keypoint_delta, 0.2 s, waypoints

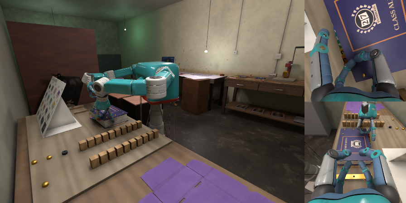R -390 257 995, 57 43 -70, -75 62 -23, 28, tips 0 -21 123, 20 0 123, 0 21 123, -21 0 123. L -302 341 807, -20 93 31, 43 -20 88, 0, tips 0 6 111, 76 0 122, 0 -8 112, -76 0 121. Base. Camera 410, 0 30 95, 100 1 0

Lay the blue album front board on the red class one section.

R500500500496503499503497501t500501500i500500500m500501500r500500500 L500501500498500496502498504t500483479i501500499m500518487r501500500 B500500500
